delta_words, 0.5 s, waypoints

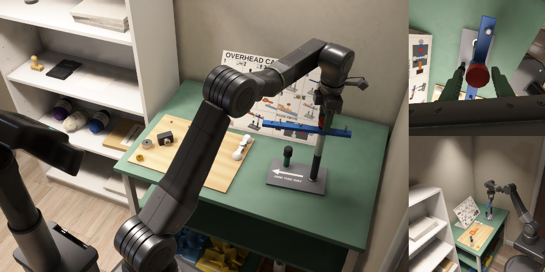R 345 870 1015, -1 100 0, 1 0 -100, 48. Camera 1143, -2 67 74, 100 3 0

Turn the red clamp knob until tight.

R right 0 ccw 6 close 40
